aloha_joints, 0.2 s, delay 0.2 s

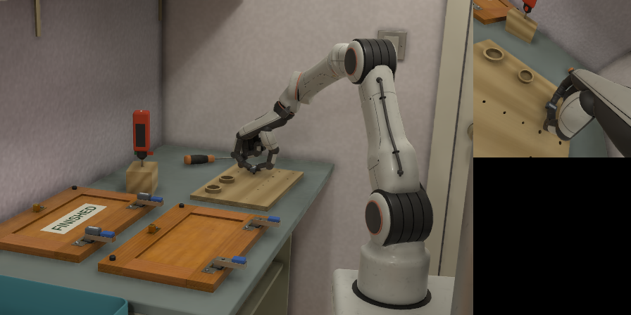R joints 67 25 89 22 58 -88, 412 -545 822, -2 0 -100, 97 -26 -2, 3, tips 25 48 154, 26 83 157, 9 63 90, -14 59 80, -31 59 73. Torso joints 317. Camera 274 1383 1391, 10 -96 -26, -99 -11 3
[1.174, 0.430, 1.545, 0.384, 1.008, -1.540, 0.02, 0.025, 0.048, 0.154, 0.026, 0.083, 0.157, 0.009, 0.063, 0.090, -0.014, 0.059, 0.080, -0.031, 0.059, 0.073, 0.317]

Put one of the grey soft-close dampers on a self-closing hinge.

[1.173, 0.399, 1.523, 0.342, 1.065, -1.523, 0.00, 0.025, 0.053, 0.152, 0.027, 0.077, 0.154, 0.009, 0.063, 0.089, -0.015, 0.060, 0.080, -0.030, 0.059, 0.072, 0.317]
